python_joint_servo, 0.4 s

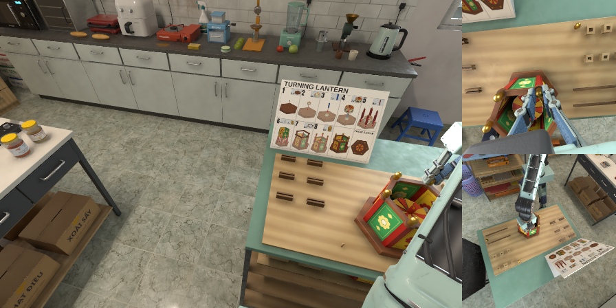R joints 24 46 -14 69 12 67 -48, 552 -320 200, 1 1 -100, 17 -99 -1, 17. Torso joints 401. Base. Camera -2 156 720, 68 17 -71, 25 -97 0
arm.servo_j([0.418, 0.795, -0.247, 1.196, 0.204, 1.174, -0.843])
arm.gripper.move(0.017)
torso.move(0.401)
base.move(0.000, 0.000, 0.000)

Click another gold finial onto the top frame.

arm.servo_j([0.418, 0.822, -0.243, 1.192, 0.201, 1.161, -0.847])
arm.gripper.move(0.009)
